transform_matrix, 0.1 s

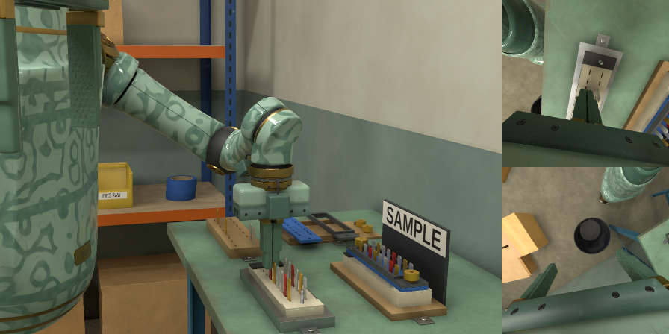R 339 -483 336, 0 0 -100, 0 100 0, 110. L 426 77 57, 0 0 -100, 92 39 0, 1. Base. Camera 528 -878 384, -14 97 -18, 99 14 1
right matrix: -1.000 0.000 0.000 0.339 0.000 1.000 0.001 -0.483 0.000 0.001 -1.000 0.336; gripper: 0.110
left matrix: -0.395 0.919 0.004 0.426 0.919 0.395 -0.002 0.077 -0.004 0.003 -1.000 0.057; gripper: 0.001
base: 0.000 0.000 0.000

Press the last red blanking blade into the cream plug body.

right matrix: -1.000 0.000 0.000 0.341 0.000 1.000 0.000 -0.482 0.000 0.000 -1.000 0.337
left matrix: -0.394 0.919 -0.004 0.426 0.919 0.394 -0.003 0.077 -0.002 -0.005 -1.000 0.053; gripper: 0.016
